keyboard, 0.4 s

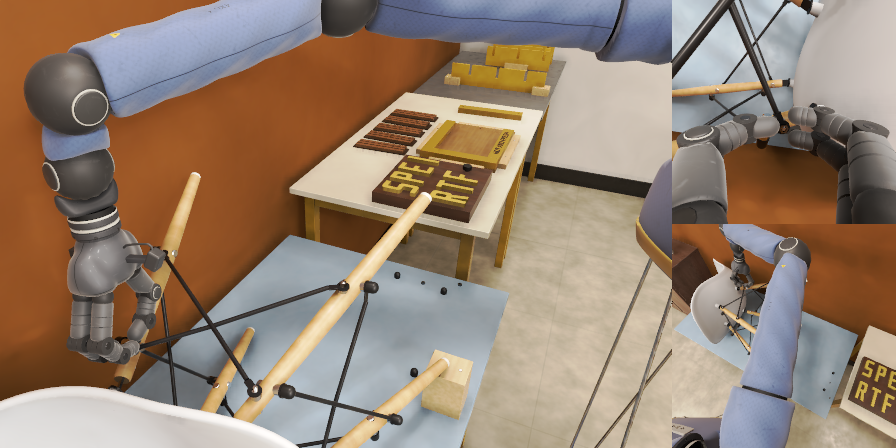R -293 533 553, 8 99 -13, -28 -11 -96, 9, tips 0 -17 159, 15 14 159, -15 16 161. Base. Camera 889, 0 51 86, 100 0 0

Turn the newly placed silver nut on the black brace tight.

> w5 k1 q38 x1
